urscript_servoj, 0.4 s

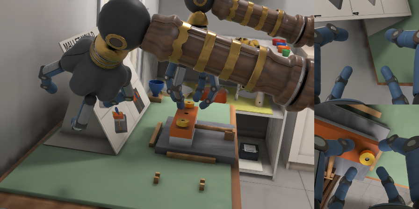R joints 8 15 -30 90 8 -103 121, 620 -93 103, 0 0 -100, -15 -99 1, 68, tips 0 -44 179, 43 0 179, 0 43 179, -44 0 179. L joints 26 8 -6 96 42 -77 13, 730 285 191, 59 -47 -65, -76 -60 -25, 99, tips 0 59 179, 59 0 179, 0 -59 179, -59 0 179. Torso joints 578. Camera 249 994 470, 38 -87 -32, -90 -42 8
servoj([0.1482, 0.2691, -0.5221, 1.5677, 0.1331, -1.8030, 2.1122]) # right
rq_move(166) # right
set_thumb([0.000, -0.044, 0.179]) # right
set_index([0.043, 0.000, 0.179]) # right
set_middle([0.000, 0.043, 0.179]) # right
set_ring([-0.044, 0.000, 0.179]) # right
servoj([0.4540, 0.1342, -0.1126, 1.6823, 0.7401, -1.3356, 0.2183]) # left
rq_move(126) # left
set_thumb([0.000, 0.059, 0.179]) # left
set_index([0.059, 0.000, 0.179]) # left
set_middle([0.000, -0.059, 0.179]) # left
set_ring([-0.059, 0.000, 0.179]) # left
set_torso([0.578])

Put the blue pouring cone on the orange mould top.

servoj([0.2016, 0.1949, -0.4843, 1.7264, 0.1019, -1.7425, 2.1061]) # right
rq_move(155) # right
set_thumb([0.000, -0.049, 0.179]) # right
set_index([0.049, 0.000, 0.179]) # right
set_middle([0.000, 0.049, 0.179]) # right
set_ring([-0.048, 0.000, 0.179]) # right
servoj([0.4540, 0.1336, -0.1125, 1.6834, 0.7401, -1.3360, 0.2185]) # left
set_middle([0.001, -0.060, 0.179]) # left
